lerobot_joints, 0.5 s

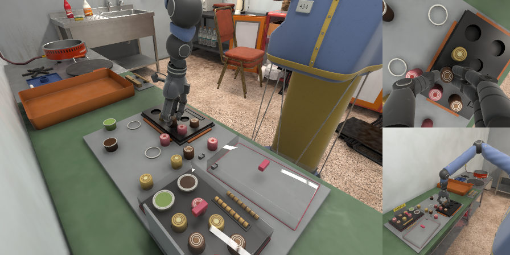R joints 112 22 -127 108 -65 4 -40, 743 -130 70, 9 -15 -98, -85 -53 0, 25, tips 0 -24 176, 15 23 178, -15 23 178. Torso joints 661. Camera 1048 424 490, -46 -66 -60, -81 59 -2
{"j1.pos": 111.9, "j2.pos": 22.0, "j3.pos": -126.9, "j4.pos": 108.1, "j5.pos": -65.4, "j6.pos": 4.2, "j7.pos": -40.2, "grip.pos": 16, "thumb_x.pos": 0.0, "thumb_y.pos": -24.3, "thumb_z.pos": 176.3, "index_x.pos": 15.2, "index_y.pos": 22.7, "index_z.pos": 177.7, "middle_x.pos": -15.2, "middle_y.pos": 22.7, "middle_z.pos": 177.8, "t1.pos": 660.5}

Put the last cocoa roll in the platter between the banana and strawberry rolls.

{"j1.pos": 111.3, "j2.pos": 22.0, "j3.pos": -127.0, "j4.pos": 108.1, "j5.pos": -65.1, "j6.pos": 3.5, "j7.pos": -40.2, "grip.pos": 20, "thumb_x.pos": 0.0, "thumb_y.pos": -28.7, "thumb_z.pos": 176.5, "index_x.pos": 15.2, "index_y.pos": 26.9, "index_z.pos": 177.9, "middle_x.pos": -15.2, "middle_y.pos": 27.0, "middle_z.pos": 178.1, "t1.pos": 660.5}
